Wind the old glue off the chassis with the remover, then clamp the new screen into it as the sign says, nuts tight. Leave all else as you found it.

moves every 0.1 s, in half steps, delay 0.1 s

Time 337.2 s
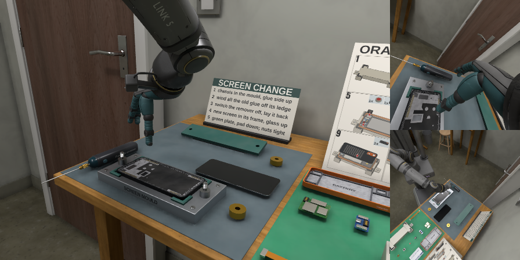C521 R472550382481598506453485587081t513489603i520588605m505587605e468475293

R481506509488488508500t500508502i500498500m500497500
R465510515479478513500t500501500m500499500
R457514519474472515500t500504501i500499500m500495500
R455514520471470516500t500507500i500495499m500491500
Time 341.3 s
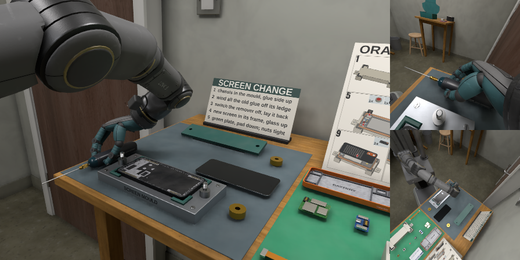C521 R449569388466582455420500560026t513519604i520557605m506557606e466505326

Rt501514497i499494499m499493498
Rt501515496i499493498m499492497
Ri499492498m499491497
hold
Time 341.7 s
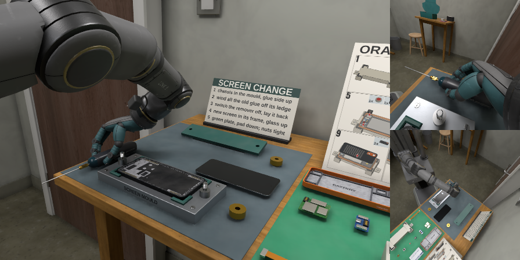C521 R449569388466582454420500560022t512523604i520556605m506557605e466505326

Rm499491497
hold
hold
hold
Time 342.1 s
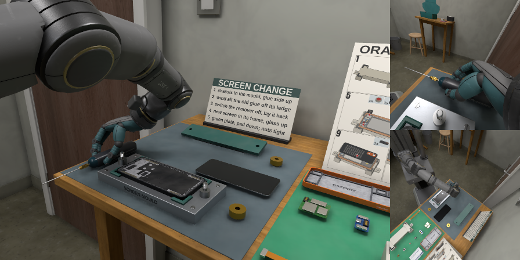C521 R449569388466582454420500560021t512523604i520556605m506556605e466505326

hold
hold
hold
hold
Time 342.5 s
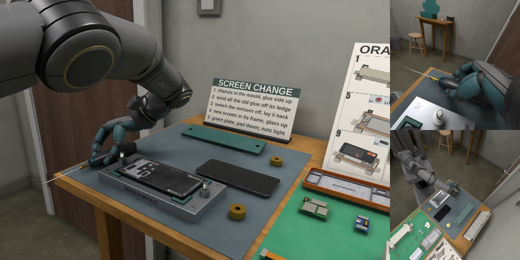C521 R449569388466582454420500560021t512523604i520556605m506556605e466505326

hold
hold
R503496497t502514496i499492498m499490497
R503490497t502515496i499491498
